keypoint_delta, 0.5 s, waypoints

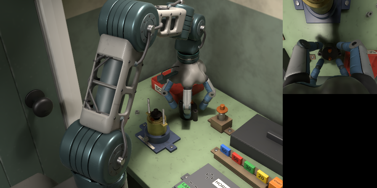R 90 725 933, 0 100 0, 14 0 99, 64, tips 0 -42 157, 41 0 157, 0 42 157, -42 0 157. Camera 767, -4 59 81, 100 7 0

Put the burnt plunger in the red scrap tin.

R484397484499501496501501505t500500500i501500500m500500500r499500500
